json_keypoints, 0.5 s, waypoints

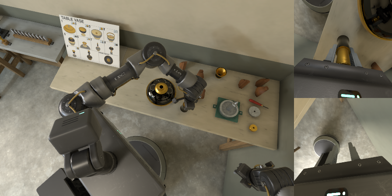R 417 -416 182, 0 0 -100, 7 -100 0, 34. L 524 9 99, 0 0 -100, 68 73 0, 38. Base. Camera 161 -105 1098, 21 29 -93, 73 -68 -5
{"right": {"points": [417.0, -415.2, 301.7, 414.7, -388.7, 181.6, 418.5, -442.5, 181.8]}, "left": {"points": [523.5, 8.6, 218.7, 543.6, 29.9, 98.7, 503.9, -12.4, 98.6]}, "base": [0.0, 0.0, 0.000]}

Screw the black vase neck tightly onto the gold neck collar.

{"right": {"points": [416.6, -414.8, 302.0, 414.4, -388.4, 181.9, 418.2, -442.2, 182.1]}, "left": {"points": [505.0, 72.7, 356.5, 519.8, 91.8, 236.5, 491.1, 53.3, 236.4]}, "base": [0.1, 0.0, 0.000]}
